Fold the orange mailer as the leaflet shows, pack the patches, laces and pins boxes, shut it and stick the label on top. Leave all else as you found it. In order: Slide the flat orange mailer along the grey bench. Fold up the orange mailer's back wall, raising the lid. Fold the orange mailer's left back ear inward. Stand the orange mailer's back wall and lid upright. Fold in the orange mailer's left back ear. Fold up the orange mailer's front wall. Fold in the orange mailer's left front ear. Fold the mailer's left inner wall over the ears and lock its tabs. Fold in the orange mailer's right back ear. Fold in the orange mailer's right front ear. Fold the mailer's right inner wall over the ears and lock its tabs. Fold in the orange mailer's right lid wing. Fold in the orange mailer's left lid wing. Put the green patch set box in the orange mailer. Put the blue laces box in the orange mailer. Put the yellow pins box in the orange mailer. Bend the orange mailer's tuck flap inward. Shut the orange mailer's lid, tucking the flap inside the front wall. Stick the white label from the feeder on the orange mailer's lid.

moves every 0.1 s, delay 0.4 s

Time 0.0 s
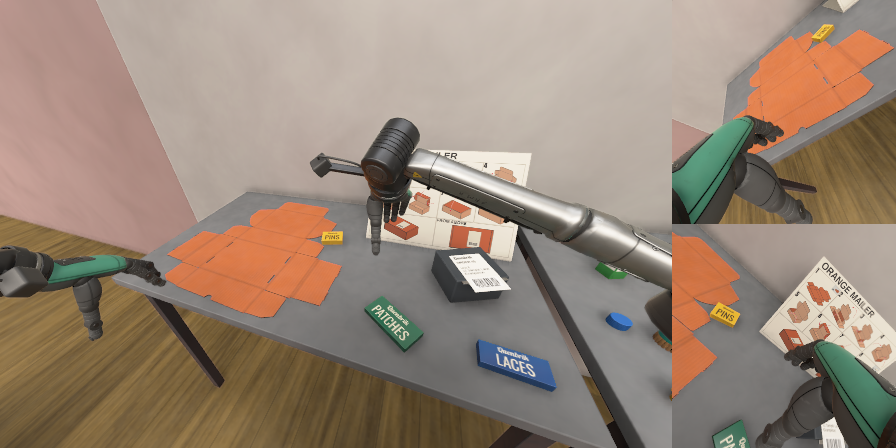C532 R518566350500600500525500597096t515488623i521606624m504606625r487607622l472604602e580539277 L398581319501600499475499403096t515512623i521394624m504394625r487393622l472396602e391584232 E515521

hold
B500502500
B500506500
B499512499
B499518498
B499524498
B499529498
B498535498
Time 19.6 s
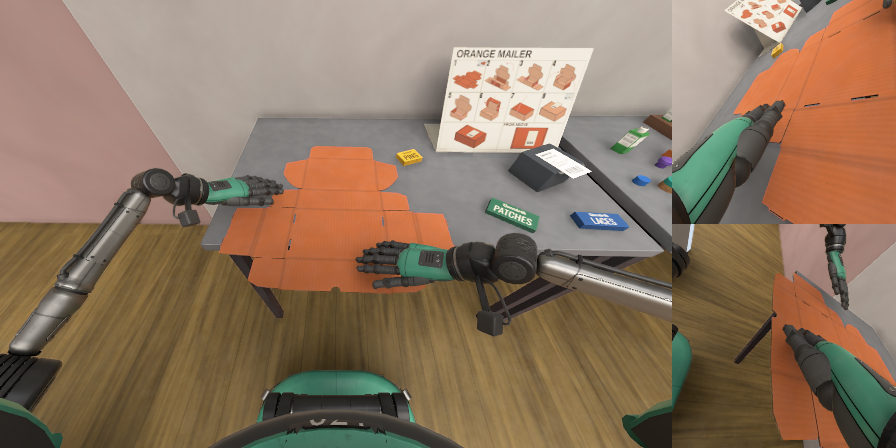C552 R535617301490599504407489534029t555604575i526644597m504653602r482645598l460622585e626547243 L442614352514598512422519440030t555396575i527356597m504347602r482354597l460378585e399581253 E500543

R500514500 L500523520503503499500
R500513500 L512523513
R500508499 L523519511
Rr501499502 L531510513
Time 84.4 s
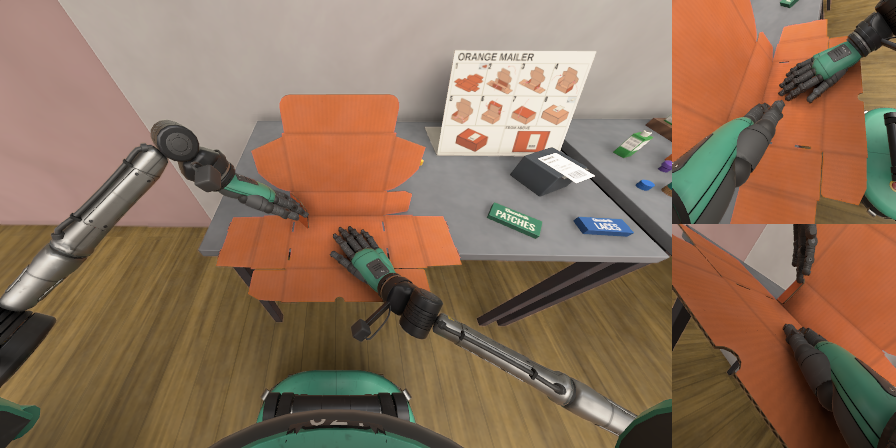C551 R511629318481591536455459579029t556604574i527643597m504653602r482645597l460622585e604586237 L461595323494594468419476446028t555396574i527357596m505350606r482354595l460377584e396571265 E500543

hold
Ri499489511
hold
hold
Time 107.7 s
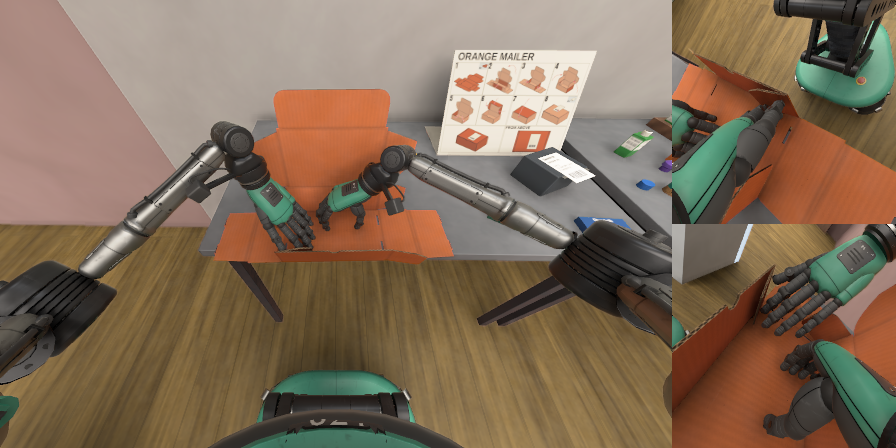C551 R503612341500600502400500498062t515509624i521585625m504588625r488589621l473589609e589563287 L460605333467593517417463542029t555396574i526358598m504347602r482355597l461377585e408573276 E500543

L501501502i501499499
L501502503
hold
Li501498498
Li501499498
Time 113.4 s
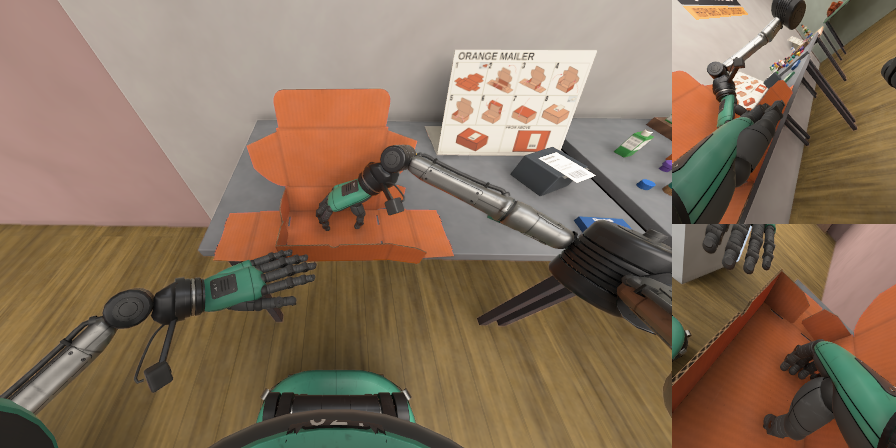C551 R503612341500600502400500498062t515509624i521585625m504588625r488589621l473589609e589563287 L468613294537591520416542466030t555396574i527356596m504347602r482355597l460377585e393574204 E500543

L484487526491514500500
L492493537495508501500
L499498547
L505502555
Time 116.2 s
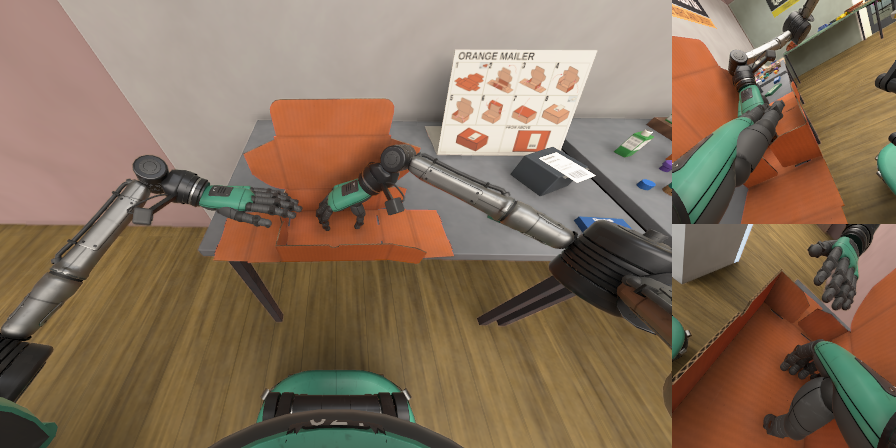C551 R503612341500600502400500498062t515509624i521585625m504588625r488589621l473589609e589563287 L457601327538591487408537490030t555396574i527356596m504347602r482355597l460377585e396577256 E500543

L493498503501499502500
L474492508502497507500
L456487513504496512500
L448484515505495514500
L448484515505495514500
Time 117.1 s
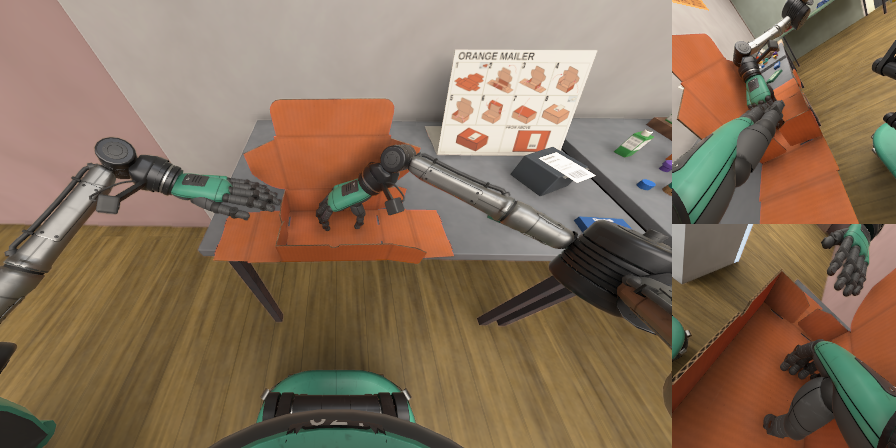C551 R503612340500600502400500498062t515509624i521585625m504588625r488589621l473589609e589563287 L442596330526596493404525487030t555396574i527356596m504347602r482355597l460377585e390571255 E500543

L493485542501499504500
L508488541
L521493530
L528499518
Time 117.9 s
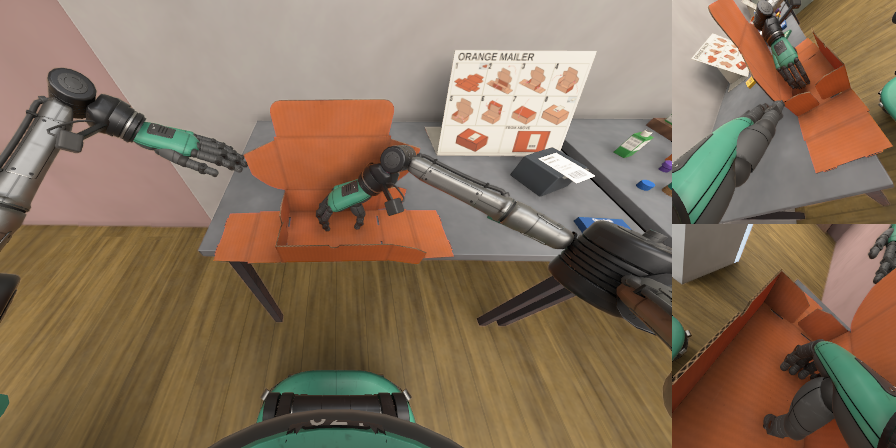C551 R503613340500600502400500498062t515509624i521585625m504588625r488589621l473589609e589563287 L424585352506600501402506481030t555396574i527356596m504347602r482355597l460377585e394560271 E500543

L524501506501502500500
L521499510504505500500
L513499513508509500500
L507499514511513500500
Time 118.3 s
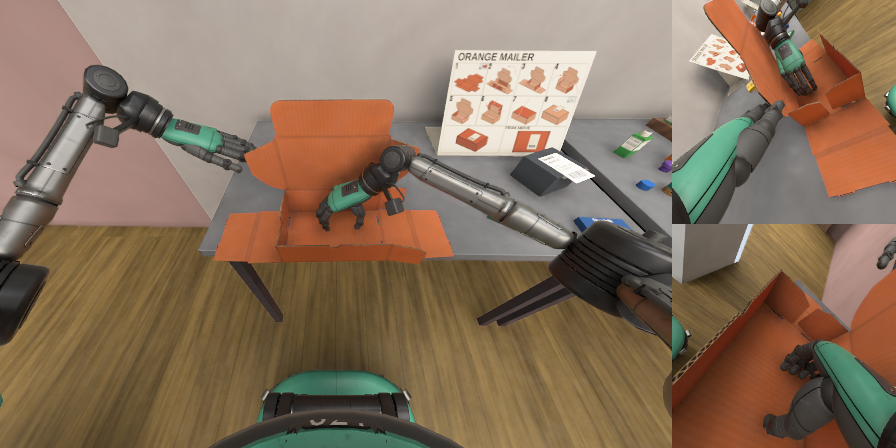C551 R503613341500600502400500498062t515509624i521585625m504588625r488589621l473589609e589563287 L434585355506600501402506481030t555396574i527356596m504347602r482355597l460377585e397562275 E500543

L504498515512515500500
L504498515512516500500t499500500
L504498515512516500500
L504499515513515500500
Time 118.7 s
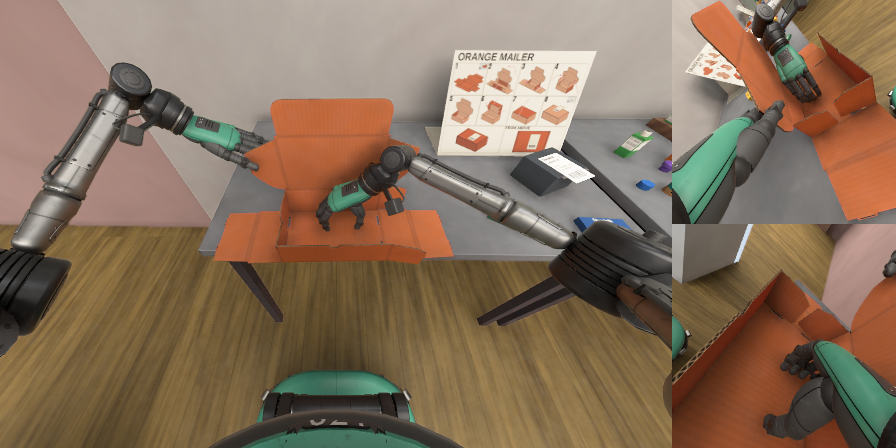C551 R503613341500600502400500498062t515509624i521585625m504588625r488589621l473589609e589563287 L443584357505600505401506486030t555396574i527356596m504347602r482355597l460377585e401563278 E500543

L504499515513515500500t500500501
L504499515513515500500t498499500
L503499516512515501500t499499500
L504499516511516501500
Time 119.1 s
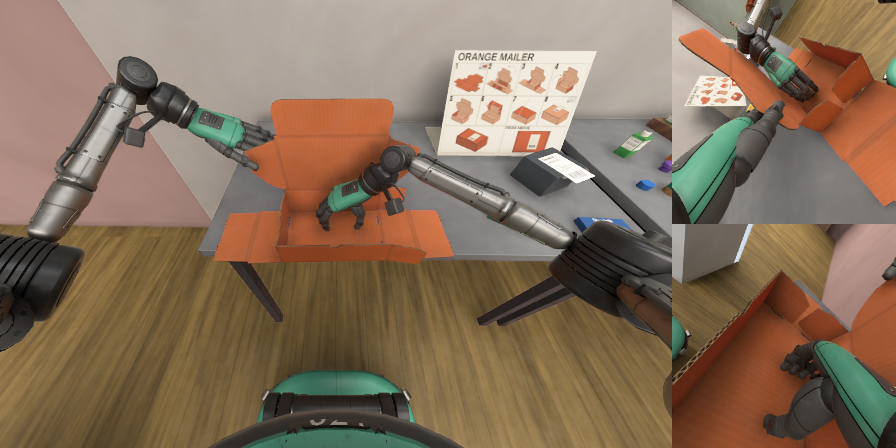C551 R503613341500600502400500498062t515509624i521585625m504588625r488589621l473589609e589563287 L445583364509597523401507511030t555396574i526357597m504347602r482355597l460377585e405561282 E500543

L508500517509518500500t498499501
L511500517506519499500t498500501i503500500
L512501518505519499500t496499502
L511501516504517499500t494498502
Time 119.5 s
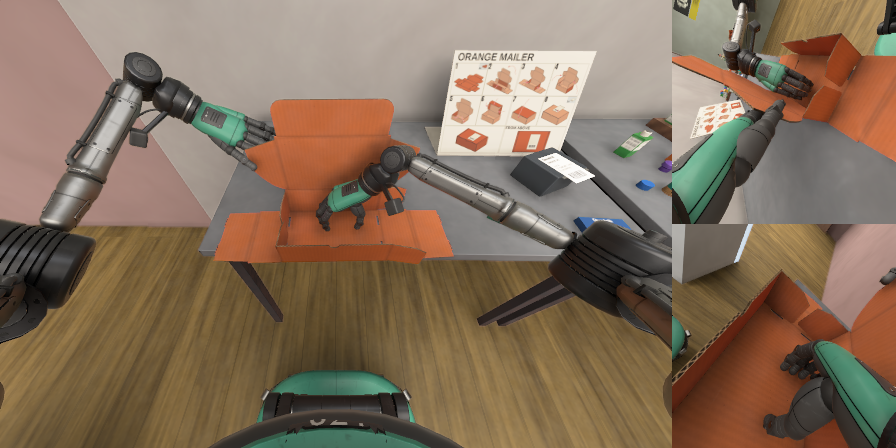C551 R503613341500600502400500498062t515509624i521585625m504588625r488589621l473589609e589563287 L447582370516591537406503533030t557396574i525356597m504347602r482355597l460377585e408560285 E500543

L508502511503511500500i504500500
L503502506502505500500t494499502
hold
L499503501499498501500
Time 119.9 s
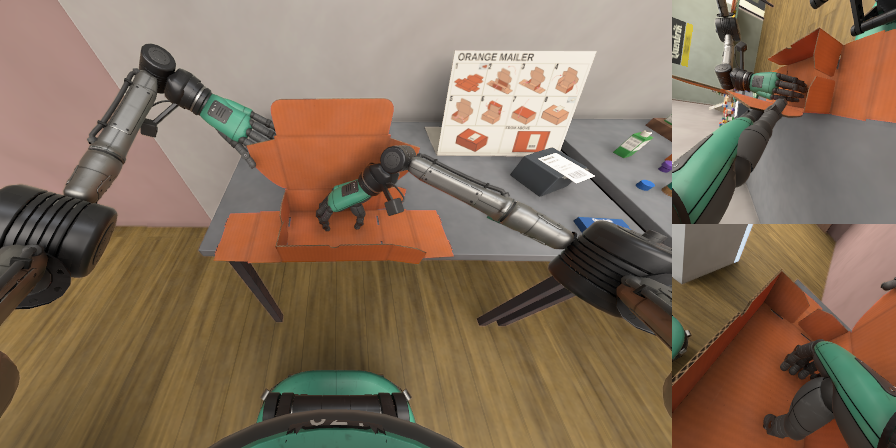C551 R503613341500600502400500498062t515509624i521585625m504588625r488589621l473589609e589563287 L451581376528587541417500556030t559397573i525357597m504347602r482355597l460377585e417552293 E500543

L497504498495494502500t494499503i505500499
L496504494492490503500
L495504491490487503500t493499502i504499498
L494504490488485503500t495499502
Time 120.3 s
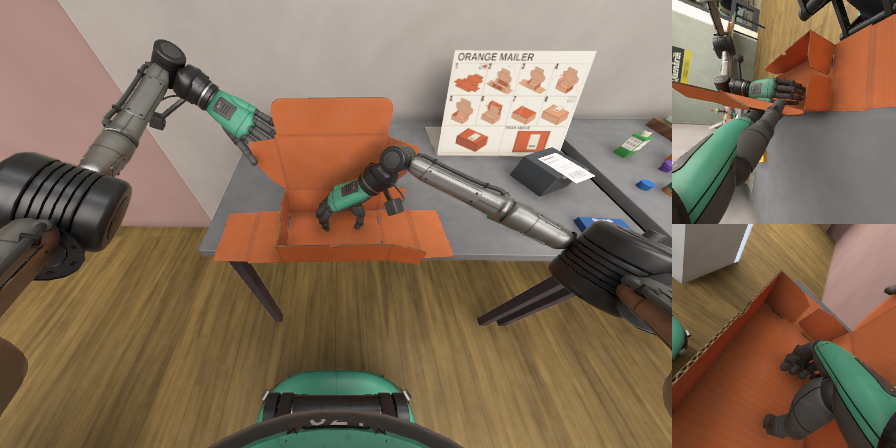C551 R503613341500600502400500498062t515509624i521585625m504588625r488589621l473589609e589563287 L453580378533586540424500565030t558396573i525357597m504347602r482355597l460377585e422547297 E500543

L494504490487485503500t494498501i501499499
L495503490487484503500t494498500
L495503489487484503500t496498499i499500500
L494503489487484503500t497498498i498499500e487505492
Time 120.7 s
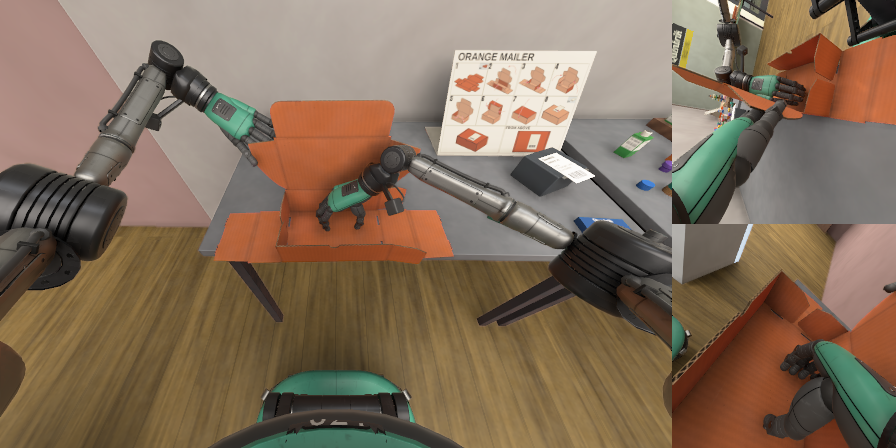C551 R503613341500600502400500498062t515509624i521585625m504588625r488589621l473589609e589563287 L451582375525591534416503555030t557397575i529358598m504347602r482355597l460377585e419550295 E500543

L494503490487485503500t497498498e488504493
L494504490487485503500i499500500
L493505490487485503500t498499499i499502502
L489503492489487503500i500501501
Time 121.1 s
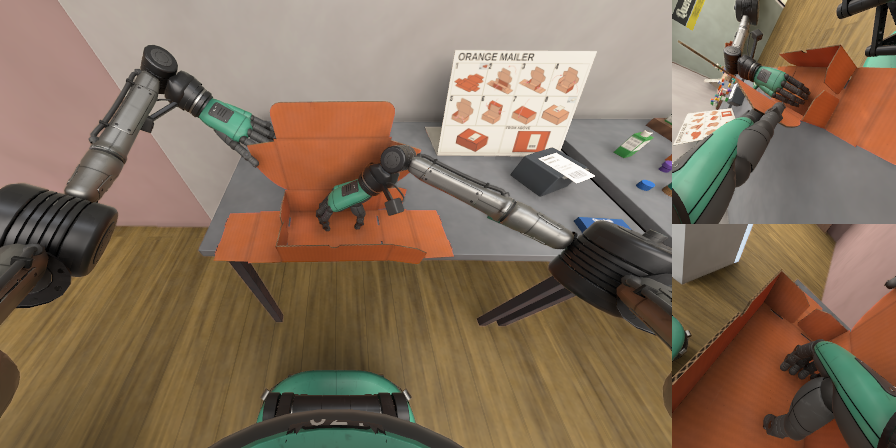C551 R503613341500600502400500498062t515509624i521585625m504588625r488589621l473589609e589563287 L448583371516596523408507537030t554397577i530357597m504347602r482355597l460377585e415554292 E500543

L480502496493492502500i500499499
L472501501497497501500t503500500
L466501505t504501500i500500499
L464501505
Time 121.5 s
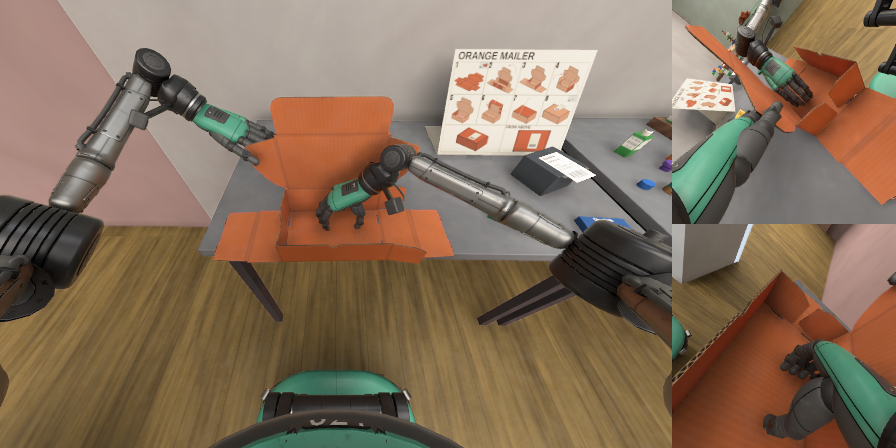C552 R503612340500600502400500498062t515509624i521585625m504588625r488589621l473589609e589563287 L445584364508599506401507513028t552395575i527357597m504347602r482355597l460377585e410556289 E500543

L465501501t499500500
L469503491t501500500
L474506474
L480509458499499500500
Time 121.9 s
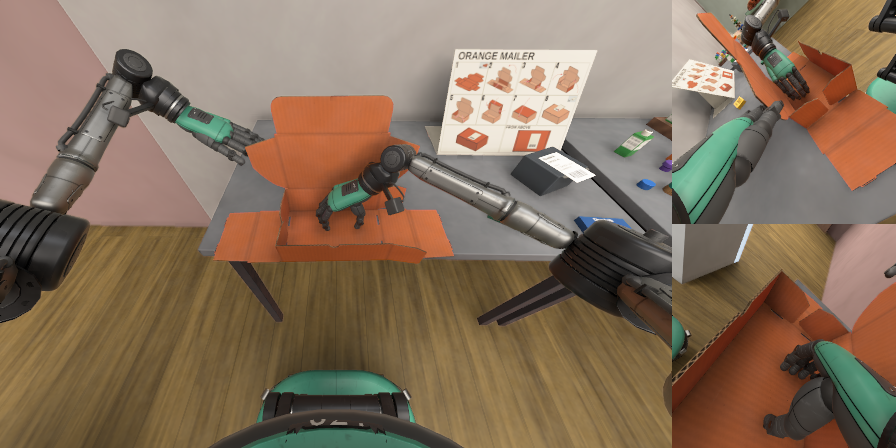C551 R503612340500600502400500498062t515509624i521585625m504588625r488589621l473589609e589563287 L434585363506600500400506505029t555396574i527356597m504347602r482355597l460377585e408554288 E500543

L486511449500495498500e457522443
L491513447500492497500
L495514448500489496500
L498515452500488495500e465491434
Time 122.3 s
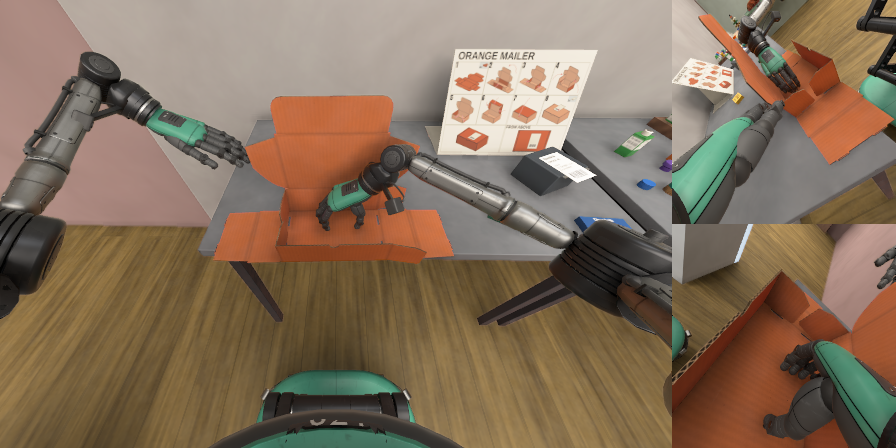C552 R503612340500600502400500498062t515509624i521585625m504588625r488589621l473589609e589563287 L421585359506600501400506505029t555396574i527357596m504347602r482355597l460377585e402554283 E500543

L499512462500489495500
L500509471499491496500
L500508477499493497500
L501509478500493497500e490482468
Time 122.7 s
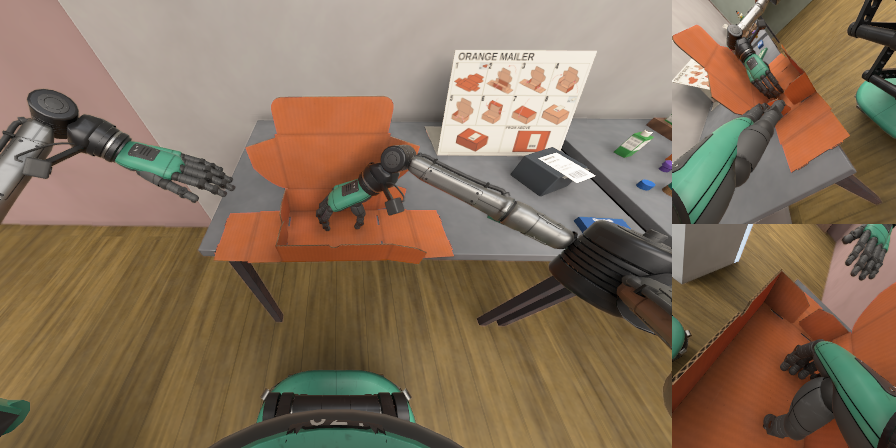C551 R503612341500600502400500498062t515509624i521585625m504588625r488589621l473589609e589563287 L417590338509600503401509495030t556396574i527357596m504347602r482355597l460377585e386561258 E500543

L502509476500493497500e497499466
L501510470500492497500e507524459
L498512466500491497500
L497513462500489496500
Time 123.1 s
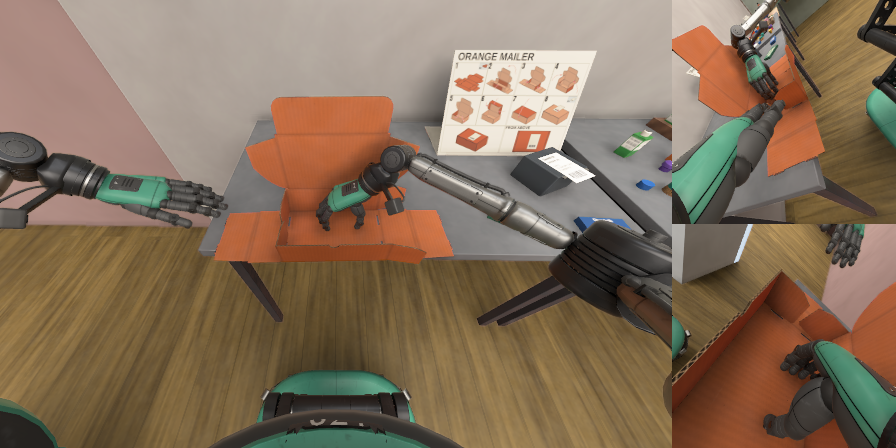C551 R503612341500600502400500498062t515509624i521585625m504588625r488589621l473589609e589563287 L416594324513599505403514481030t556396574i527357596m504347602r482355597l460377585e376553239 E500543

L498514455500487496500
L498514456500487496500
L499509474
hold
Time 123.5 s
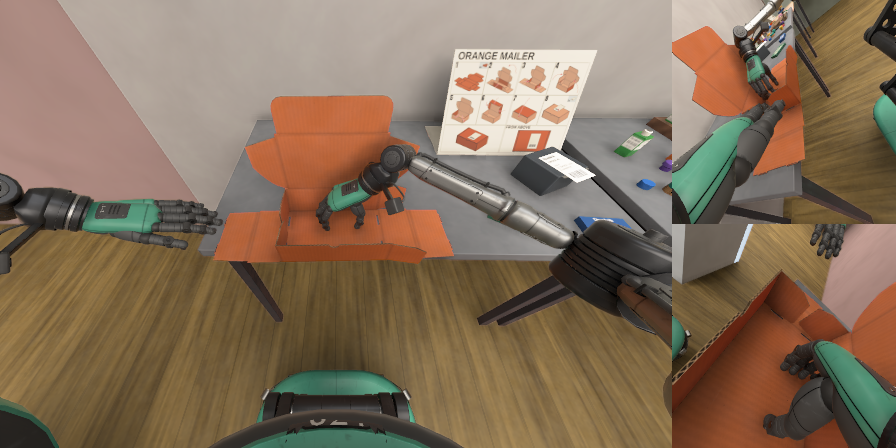C552 R503612340500600502400500498062t515509624i521585625m504588625r488589621l473589609e589563287 L416598312517598508406518470029t556396574i527357596m504347602r482355597l460377585e378559222 E500543

hold
L500501503499500500500
L501508499500497499500
L504526493503492495500
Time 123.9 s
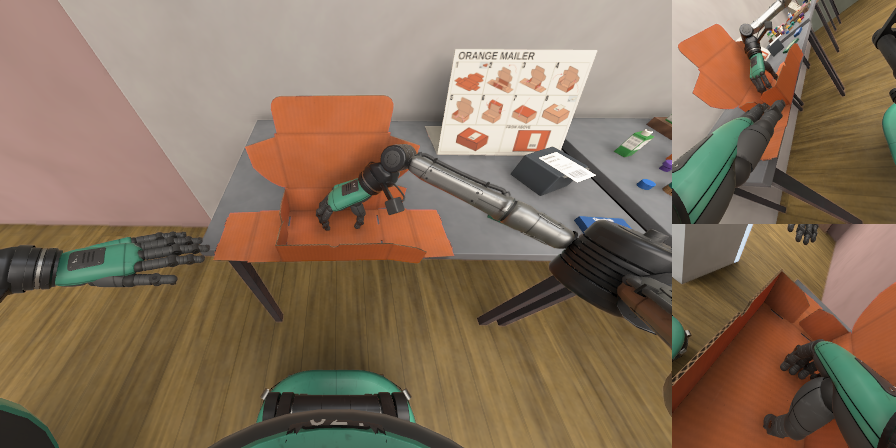C551 R503612341500600502400500498062t515509624i521585625m504588625r488589621l473589609e589563287 L415602296520597512413523456029t556396574i527357596m504347602r482355597l460377585e390569201 E500543

L508543488506487492500e536517467
L509550486507485491500
L509550486507484491500
L509549488507484490500
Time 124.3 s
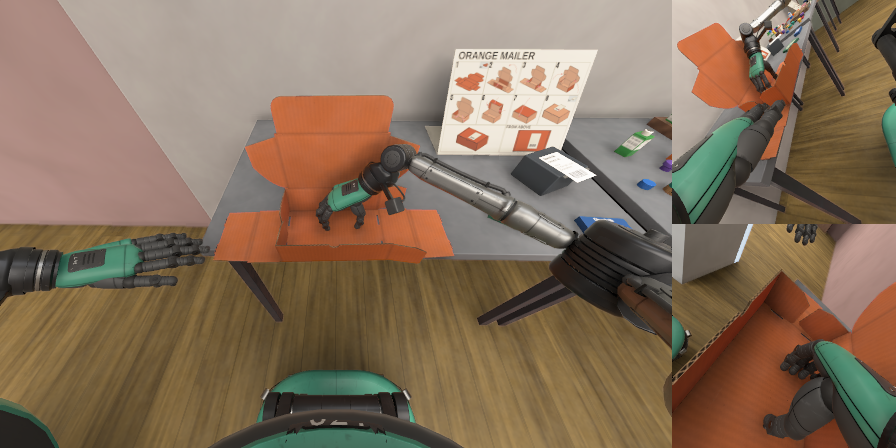C552 R503612340500600502400500498062t515509624i521585625m504588625r488589621l473589609e589563287 L415603295520597511413523456029t556396574i527357596m504347602r482355597l460377585e391569200 E500543

L510545493507485491500
L511537503507487493500
L512530512506489494500
L512523519505491495500
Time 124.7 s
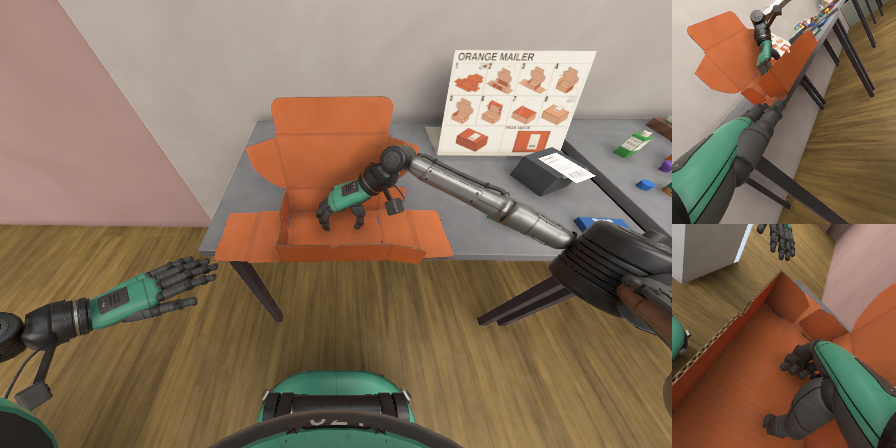C551 R503613341500600502400500498062t515509624i521585625m504588625r488589621l473589609e589563287 L419622290528593525428538442029t556396574i527357596m504347602r482355597l460377585e407577188 E500543

L512515522504494497500
L512506524502497499500
L509497524
L500489519
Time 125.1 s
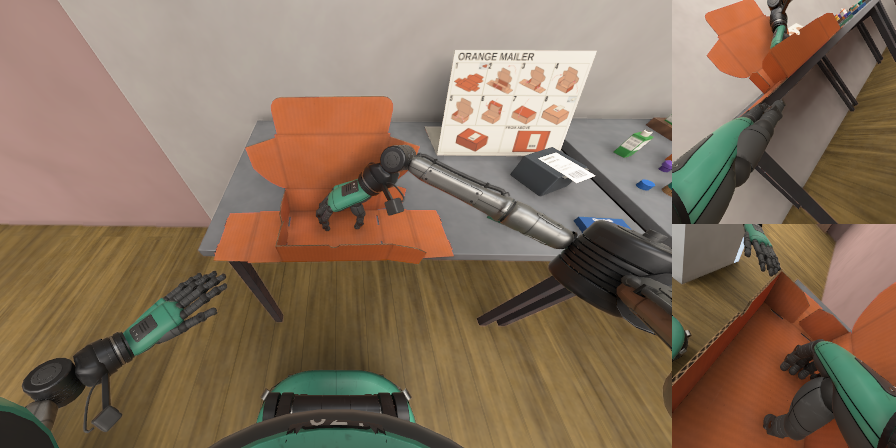C551 R503613341500600502400500498062t515509624i521585625m504588625r488589621l473589609e589563287 L423637290532586539444550434029t556396574i527357596m504347602r482355597l460377585e424585186 E500543

L492480515499503501500
L488474515498507502500
L488469518497511503500m500500501e461493519
L490467524496514503500
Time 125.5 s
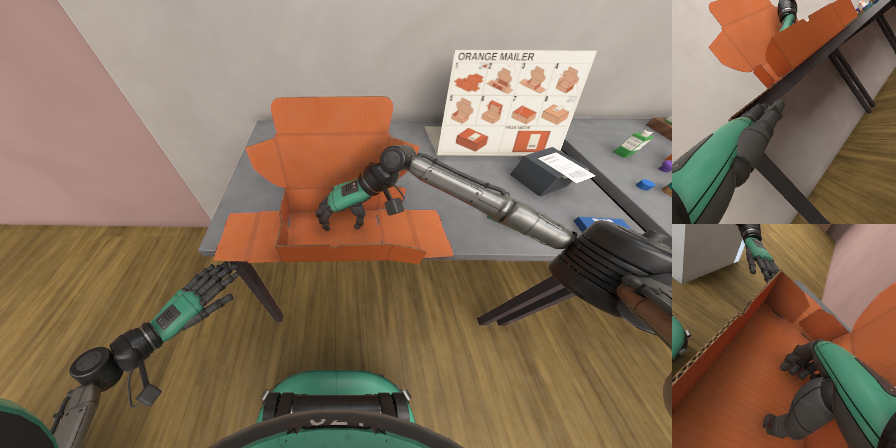C551 R503613341500600502400500498062t515509624i521585625m504588625r488589621l473589609e589563287 L428642299533583545451556433029t556396574i527357596m504347602r482355597l460377585e427590191 E500543

L494468525495517504500m500499500r497497497
L498470524496519504500i500499500
L502471522496519504500m500499498
L505473522497519504500m500498497
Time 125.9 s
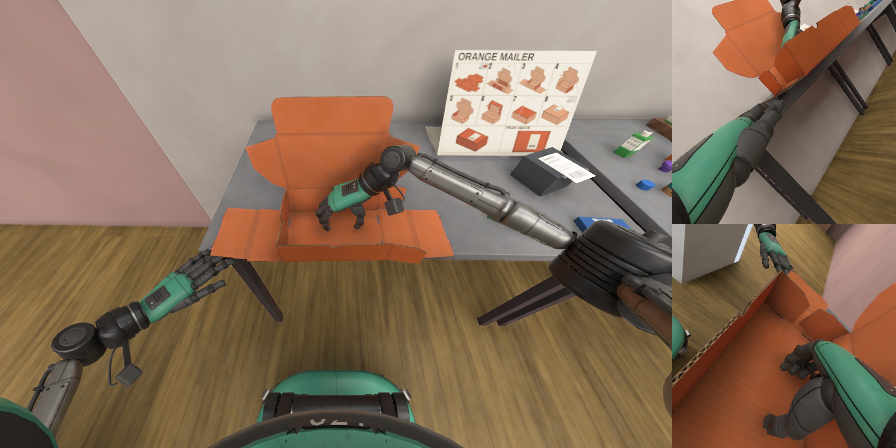C551 R503613341500600502400500498062t514509624i521585625m504588625r488589621l473589609e589563287 L425634304534584542446554436029t556396574i527357596m504347602r488360603l460377585e417589196 E500543

L508475522497519504500m500498498
L509477521498519504500m500499498
L512478520498519504500i500499498r500501500
L519477521498519504500
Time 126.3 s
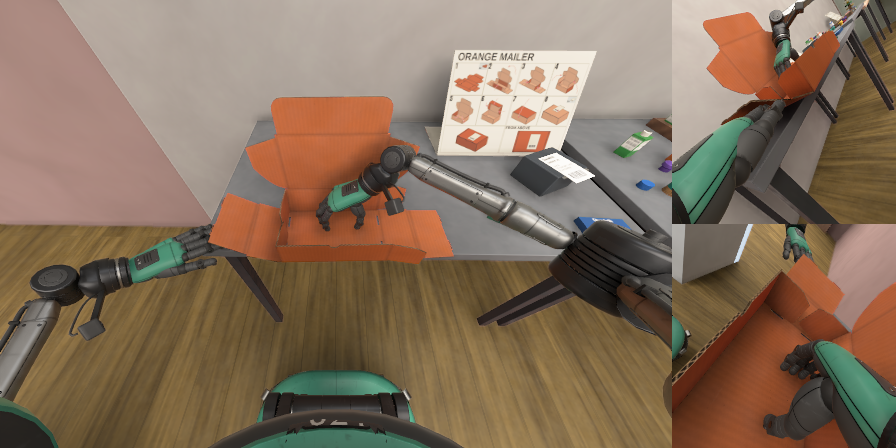C551 R503613341500600502400500498062t515509624i521585625m504588625r488589621l473589609e589563287 L423619314538589527426546451029t556396574i527358598m504347603r482354597l460377585e400585212 E500543

L527477522499519504500m500498497
L534480523500519504500i499500500
L533486521500516503500i500500501
L521493513
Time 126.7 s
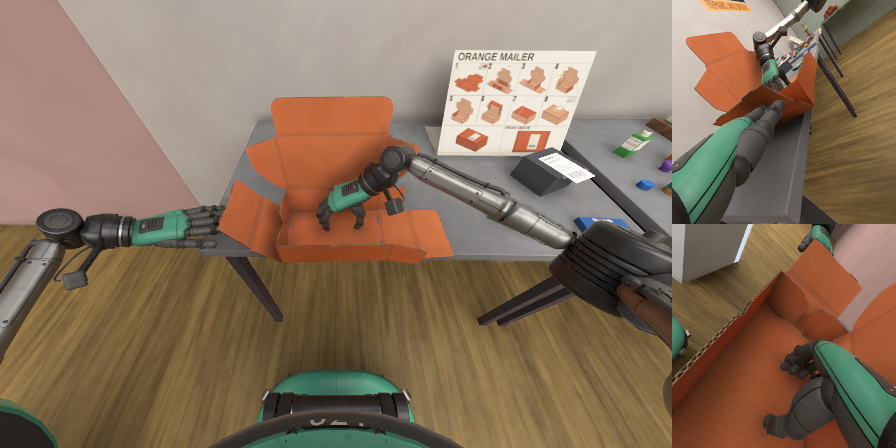C551 R503613341500600502400500498062t515509624i521585625m504588625r488589621l473589609e589563287 L427609322538591513413540472029t556396574i527357597m504348604r482355597l460377585e392580230 E500543

L507498505500502500500m499499499
hold
hold
Li500499498m500499500
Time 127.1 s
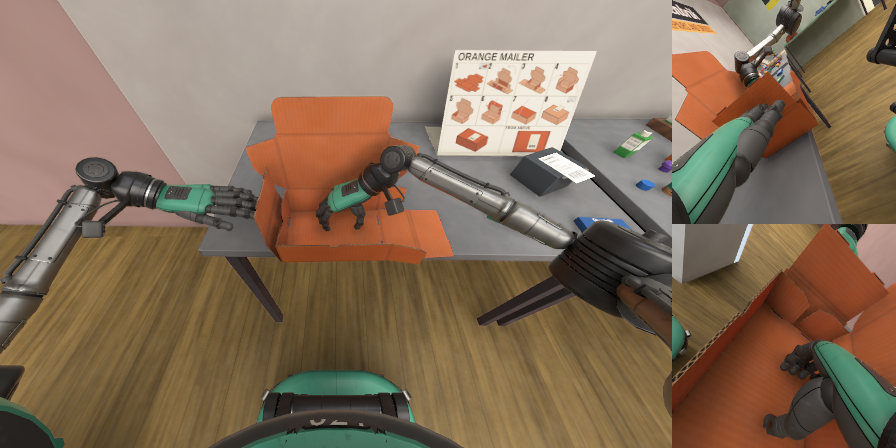C551 R503613341500600502400500498062t515509624i521585625m504588625r488589621l473589609e589563287 L437602329535593504407536494029t556396574i527356596m505348603r482356597l460377585e394578250 E500543

Lt504503501i500501500m500500501
Lt519521513i498509510m500506507r501502503l500501501
Lt520550532i496522519m500521515r502509509l502504505
Lt496576544i495530521m500530517r504523518l505509510
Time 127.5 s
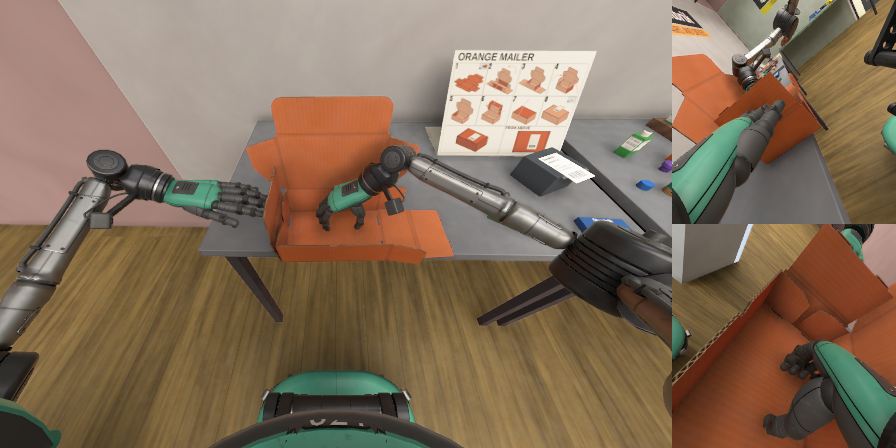C551 R503613341500600502400500498062t515509624i521585625m504588625r488589621l473589609e589563287 L440600331535594502406535498029t556396574i527356597m504347602r482356597l460377585e395578252 E500543

Lt452588537i497522513m500535514r504527518l509515514
Lt447565518i498514506m500523507r503520511l508511510
Lt459536502m500513503r502516507
Lt482516497m500507501l503505503
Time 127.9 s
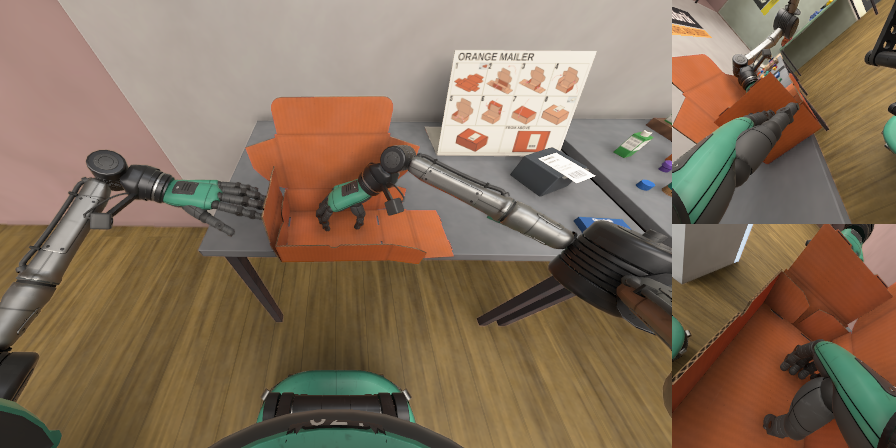C551 R503613341500600502400500498062t515509624i521585625m504588625r488589621l473589609e589563287 L440600331535594502406535498040t574418588i525369610m504356611r483359601l461378587e395578252 E500543

Lt491507498m500505501r500505502
L501500502t496498500i500499499r500502500l501501501
L508495505499500499500t498490501i500504500m500506500r500507500l500503502
L518488508499500498500t499489501i500508500m500510500r500512500l500507503
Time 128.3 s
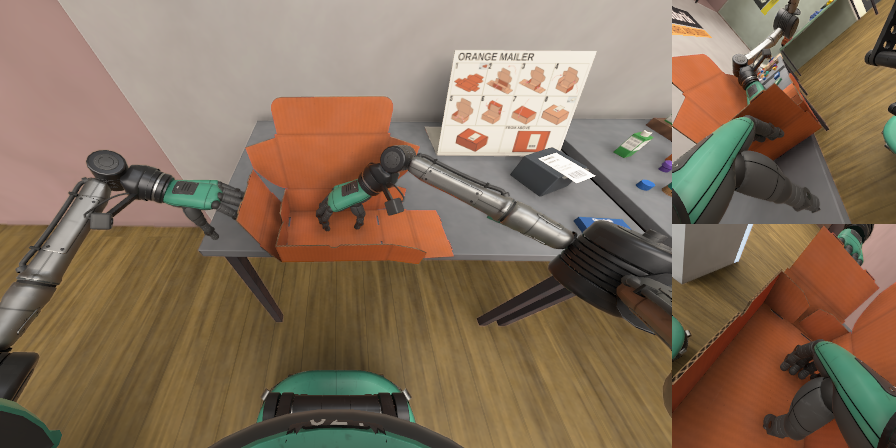C551 R503613341500600502400500498062t515509624i521585625m504588625r488589621l473589609e589563287 L440600331535594502406535498096t524505625i521397625m504391625r487388620l470393601e394578252 E500543

L525483510500500497500t500488500m500510499r500512500l500509504
L526481510500500497500t500489500i501504498m499511499r500512500l500507503
L526480511500500497500t500489500i501506499m499511500r500512500l500508502
L526481511500500497500t500494500i500510500m500511500r500512500l500509501
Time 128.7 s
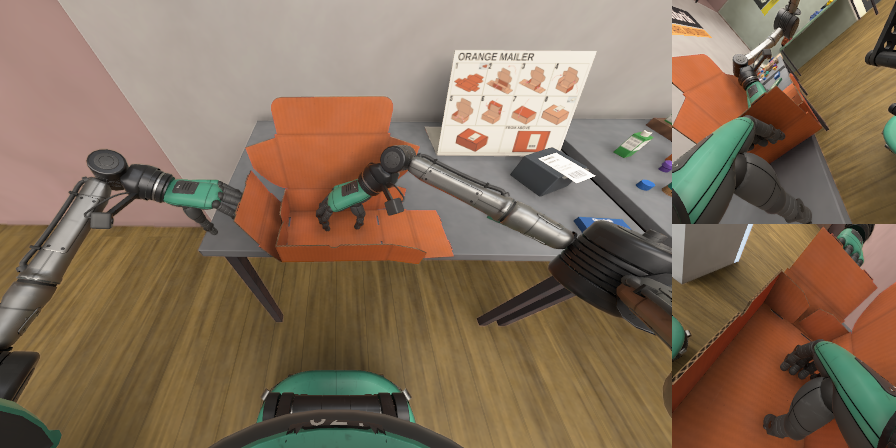C551 R503613341500600502400500498062t515509624i521585625m504588625r488589621l473589609e589563287 L441600331535594502406535498095t515509624i521401626m504397626r488394622l472398604e395578253 E500543

L524485509t500496500i500511500m500505500r500505500
L521490505500500499500t500497500i500504500m500503500r500505500l500505500
L518495503t500497500i500504500
L517498502500500500500t500497500
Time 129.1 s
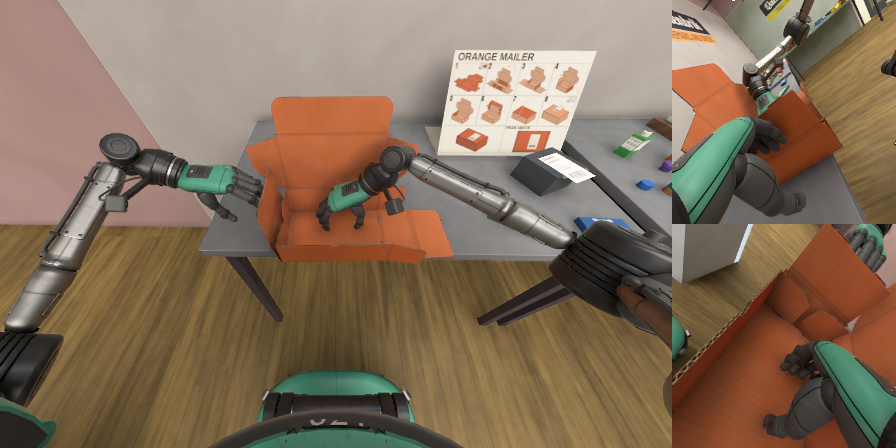C551 R503613341500600502400500498062t515509624i521585625m504588625r488589621l473589609e589563287 L452592335539592502408539498064t515492625i521410626m504415625r488413622l472410609e398578259 E500543

L516501502501500503500t500496500i500504500m500500499l500501500
L516504502501500505500t500499500i500501500m500498500
L514507502501500506500i500498500
L513509502502500507500i500496500
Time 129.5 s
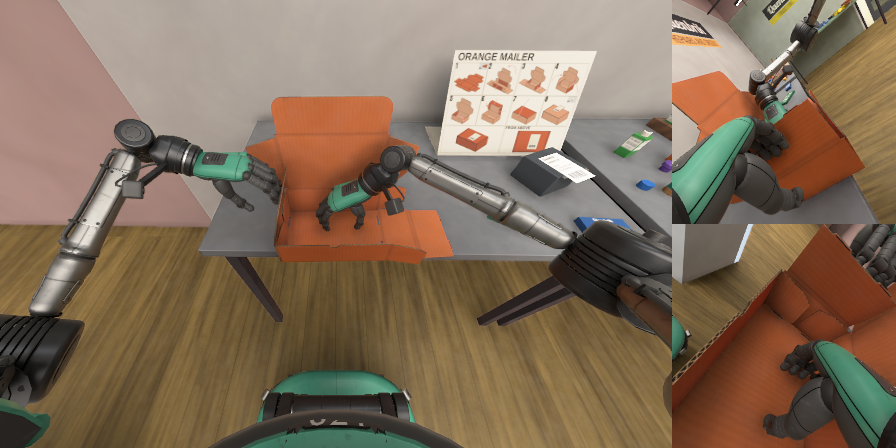C551 R503613341500600502400500498062t515509624i521585625m504588625r488589621l473589609e589563287 L460587337541591502409541498051t515487625i521420626m504423625r488421622l472418609e402579263 E500543

L511510502502499508500i500496500
L510510502502499508500i500496500
L508510502502500508500
L506510502502500508500t500499500i500499500m500501500r500501500l500502500
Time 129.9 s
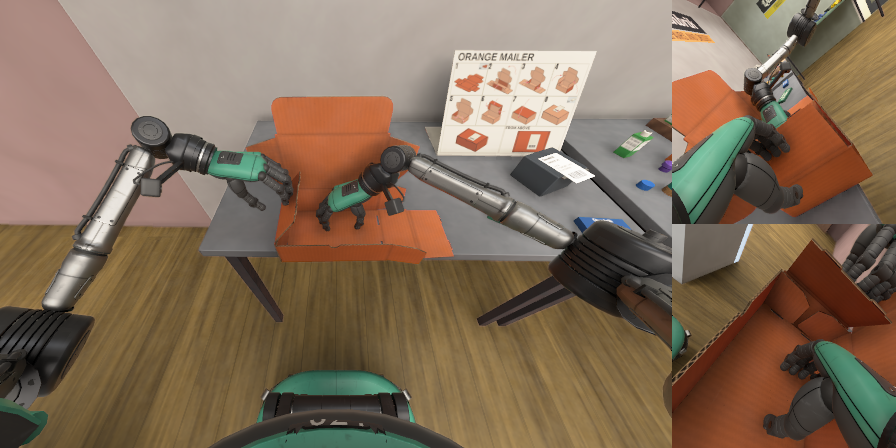C551 R503613341500600502400500498062t515509624i521585625m504588625r488589621l473589609e589563287 L466587337536593503407536499046t515485625i521425625m504422625r488421622l472419609e404579265 E500543

L505510501502500507500t500498500r500503500l500504500
L504510501502499506500t500490499i500505500m500502500l500503500
L503510501501499505500t501480496i499510499m500505499
L503511502501500504500t502473493i499515497m500508498
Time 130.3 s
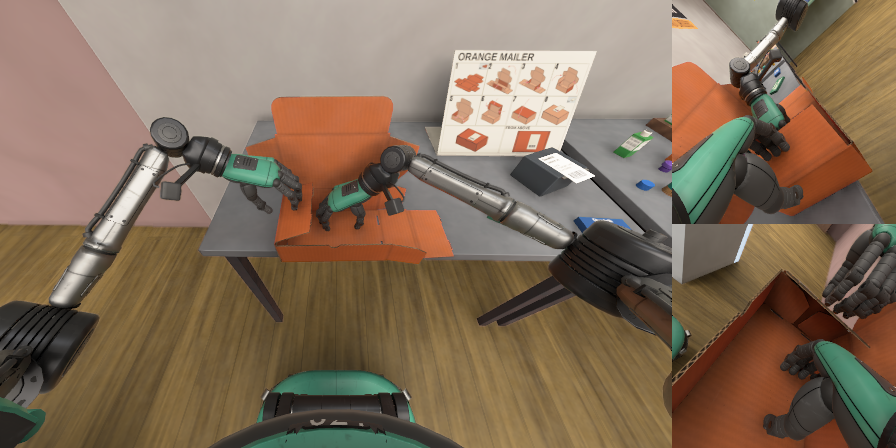C551 R503613341500600502400500498062t515509624i521585625m504588625r488589621l473589609e589563287 L470591337525597506403525499048t515485625i521423625m504422625r488421622l472419609e404578266 E500543

L503509502501500503500t500506501i500499500m500501500
Lt499510502i501494501
Lt499511502i501492502
Lt500505501i501494502
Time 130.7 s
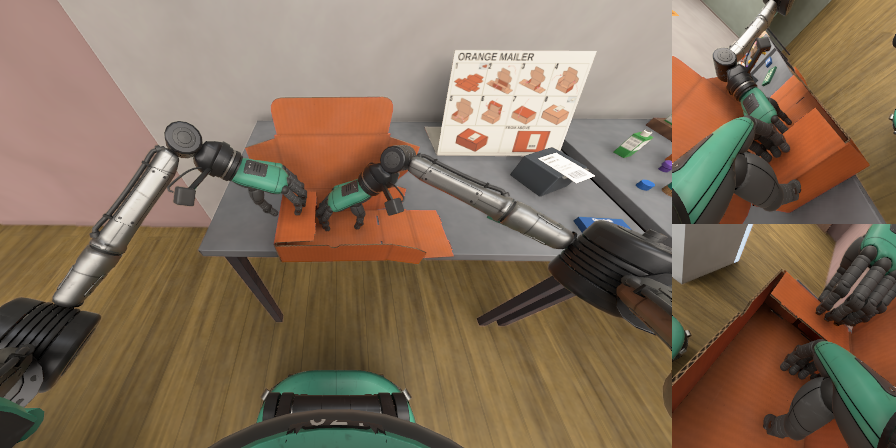C551 R503613341500600502400500498062t515509624i521585625m504588625r488589621l473589609e589563287 L471594337516598509401517499035t515476623i521426625m504425625r488424622l472423609e404578266 E500543

Lt500501500i500496501m500499501
L500504501501500500500t500499499
L500508501503500500500m500499500
L500511501505500500500t500499500
